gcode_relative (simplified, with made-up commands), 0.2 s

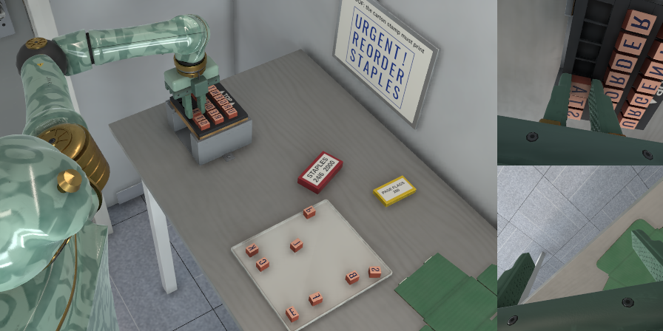R 467 -227 262, 0 0 -100, 0 100 0, 110. L 227 640 112, 1 -1 -100, 84 54 0, 21. Base. Camera 365 -373 1066, -1 66 -75, 100 2 0

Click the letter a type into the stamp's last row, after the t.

T2 G91 G1 X-0.5 Y0.0 Z-9.5 A0.0 B0.0 C0.0 S0.0
